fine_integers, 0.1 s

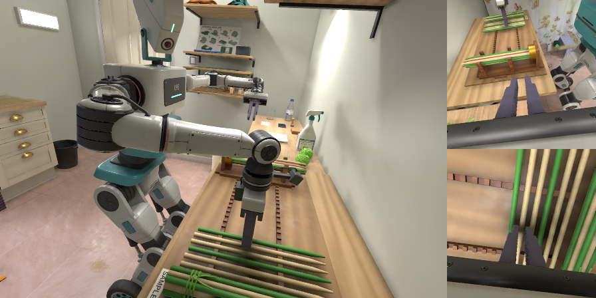R 504 -383 51, 0 0 -100, -1 -100 0, 14. L 441 282 217, -2 -82 -58, -100 3 0, 16. Base. Camera 495 -810 467, -16 91 -38, 98 20 8
50443,-38291,5127,-31412,152,11,1375,44082,28212,21717,16223,-16621,8388,1600,0,0,0

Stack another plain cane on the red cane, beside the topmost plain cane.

50948,-38301,3927,-31428,156,-56,1375,44078,28218,21728,16221,-16618,8388,1600,-12,4,0
